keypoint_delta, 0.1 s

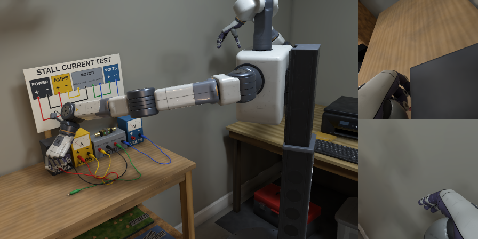R 260 243 1768, 0 100 0, -90 0 44, 96, tips 15 -12 123, 21 106 124, 4 106 125, -13 107 122, -28 104 102. L -493 574 1072, -1 99 13, 51 -11 85, 6, tips 12 -33 105, 18 -63 108, 6 -44 64, -10 -43 57, -22 -41 51. Base. Camera 614, -2 35 94, 100 6 0

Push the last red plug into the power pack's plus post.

R500500500 L510471489499500504496500494t503504501i499497500m500501507r500502507l501502506 B500500500
